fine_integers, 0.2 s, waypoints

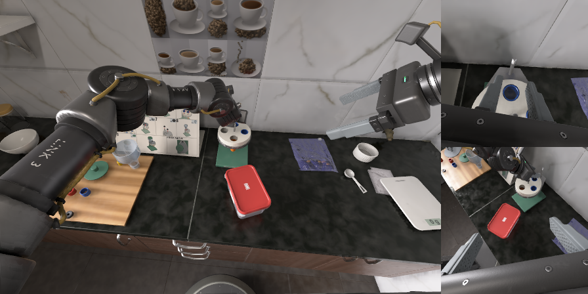R 428 -261 466, 41 49 -77, 83 -55 9, 110. L 729 -73 218, 71 -21 -67, -29 -96 0, 38. Base. Camera 129 -2 707, 66 -1 -75, -1 -100 0
42779,-26078,46555,-23939,-13411,-9288,11000,72898,-7272,21806,27382,-4056,12209,3787,0,0,0

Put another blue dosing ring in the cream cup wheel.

42737,-26059,46574,-23944,-13415,-9290,11000,71685,-4226,25508,27598,-3516,12295,4315,-1,1,5
